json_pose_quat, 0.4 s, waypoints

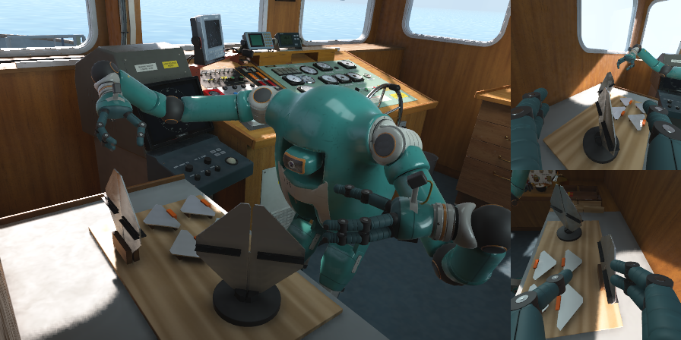R 595 -225 271, 22 78 -58, 98 -20 10, 52, tips 0 -41 146, 12 28 147, -12 28 147. L 497 354 303, 48 -87 -7, -87 -48 1, 126, tips 0 75 145, 12 -74 147, -12 -74 147. Base. Camera 1001 649 625, -65 -64 -41, -72 69 5
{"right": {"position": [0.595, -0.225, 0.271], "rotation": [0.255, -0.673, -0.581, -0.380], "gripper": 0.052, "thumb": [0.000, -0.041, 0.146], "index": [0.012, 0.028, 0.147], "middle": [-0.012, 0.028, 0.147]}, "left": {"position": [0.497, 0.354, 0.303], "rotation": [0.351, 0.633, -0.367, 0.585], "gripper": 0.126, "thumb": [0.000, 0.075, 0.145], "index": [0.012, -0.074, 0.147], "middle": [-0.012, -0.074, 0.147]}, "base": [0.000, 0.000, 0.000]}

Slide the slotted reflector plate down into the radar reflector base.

{"right": {"position": [0.643, -0.217, 0.242], "rotation": [0.255, -0.686, -0.588, -0.345], "gripper": 0.035, "thumb": [0.000, -0.032, 0.146], "index": [0.012, 0.023, 0.147], "middle": [-0.012, 0.023, 0.147]}}
